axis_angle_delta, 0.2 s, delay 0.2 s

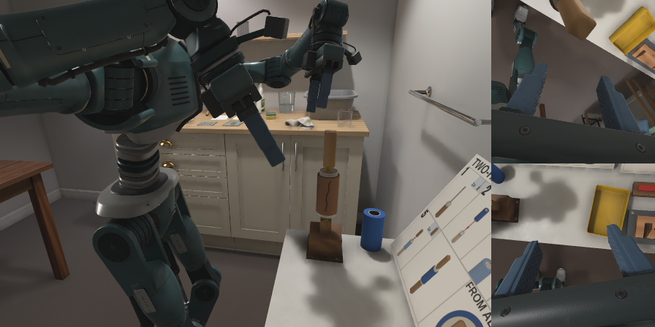R 352 -354 1168, 48 6 -88, 15 -99 1, 72. L 449 -58 1180, -16 -35 -92, 25 -92 30, 56. Base. Camera 365 -767 1291, -11 94 -34, 99 10 -4

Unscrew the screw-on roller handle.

right position: 7.4 2.4 -5.4; rotation: 0.06 0.40 -0.91 16.3
left position: 1.8 -1.1 -2.0; rotation: 0.58 -0.43 -0.69 23.1
base: 0.0 0.0 0.0
